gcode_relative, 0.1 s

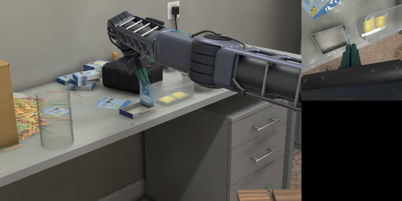R 1004 510 110, 27 -27 -92, 65 -65 39, 2. Camera -643 416 648, 94 4 -35, 4 -100 -3

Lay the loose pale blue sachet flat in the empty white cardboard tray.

G91 G1 X-4.0 Y4.4 Z-4.3 A0.8 B0.1 C0.0 S3.0
